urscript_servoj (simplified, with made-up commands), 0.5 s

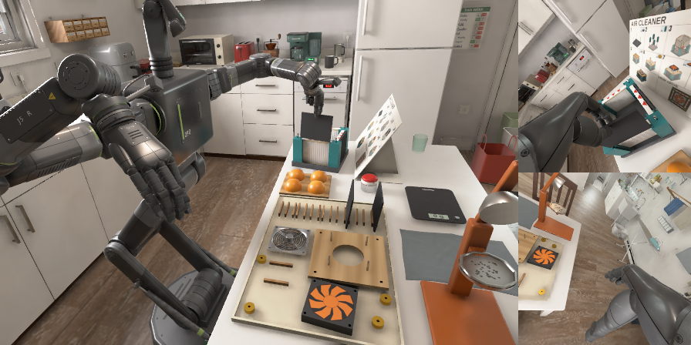R joints 89 108 -49 129 90 -92 41, 275 -456 1160, 0 0 -100, 94 -35 0, 96, tips 15 -12 123, 21 106 124, 4 106 125, -13 107 122, -28 104 102. L joints 101 73 -98 113 59 -115 118, 389 471 1016, -3 8 -100, -6 -100 -7, 2, tips 15 -39 124, 24 -55 125, 6 -56 125, -10 -42 56, -22 -42 51. Torso joints 306. Base. Camera 600 -840 1452, -31 83 -47, 95 32 -6
right: servoj([1.5585, 1.8849, -0.8606, 2.2439, 1.5739, -1.5979, 0.7103])
right: rq_move(0)
right: set_thumb([0.015, -0.012, 0.123])
right: set_index([0.021, 0.106, 0.124])
right: set_middle([0.004, 0.106, 0.125])
right: set_ring([-0.013, 0.107, 0.122])
right: set_little([-0.028, 0.104, 0.102])
left: servoj([1.7713, 1.2813, -1.7112, 1.9786, 1.0246, -2.0002, 2.0569])
left: rq_move(251)
left: set_thumb([0.015, -0.039, 0.124])
left: set_index([0.024, -0.055, 0.125])
left: set_middle([0.006, -0.056, 0.125])
left: set_ring([-0.010, -0.042, 0.056])
left: set_little([-0.022, -0.042, 0.051])
set_torso([0.306])
set_base([0.000, 0.000, 0.0000])

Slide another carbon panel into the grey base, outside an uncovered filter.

left: servoj([1.7489, 1.2682, -1.7164, 1.9618, 1.0167, -1.9819, 2.0647])
left: rq_move(255)
left: set_thumb([0.016, -0.051, 0.120])
left: set_index([0.022, -0.048, 0.123])
left: set_middle([0.006, -0.051, 0.122])
left: set_ring([-0.010, -0.042, 0.057])
left: set_little([-0.021, -0.042, 0.051])
set_base([0.000, 0.000, 0.0003])
